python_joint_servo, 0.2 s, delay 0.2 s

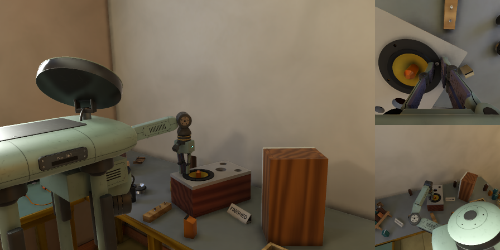R joints -65 106 75 98 71 102 133, 700 109 172, 0 0 -100, -16 99 0, 16. Torso joints 603. Base. Camera -332 -899 701, 71 67 -21, 69 -73 -3
arm.servo_j([-1.130, 1.851, 1.304, 1.715, 1.247, 1.787, 2.323])
arm.gripper.move(0.016)
torso.move(0.603)
base.move(0.000, 0.000, 0.000)

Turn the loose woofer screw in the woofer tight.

arm.servo_j([-1.127, 1.851, 1.306, 1.714, 1.248, 1.784, 2.315])
arm.gripper.move(0.000)
